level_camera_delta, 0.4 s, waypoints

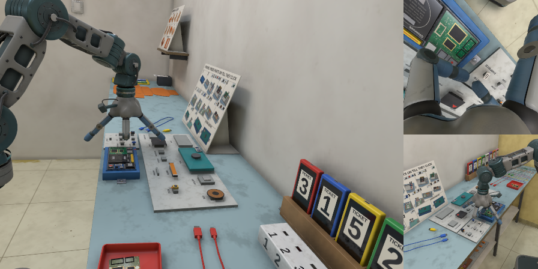R -222 353 904, 3 100 1, -24 0 97, 13, tips 0 -16 128, 123 0 139, 0 16 128, -123 0 139. Camera 389, 3 31 95, 99 -11 0

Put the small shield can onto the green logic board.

R467506582501502499501t500501500i500500500m500500499r500500500
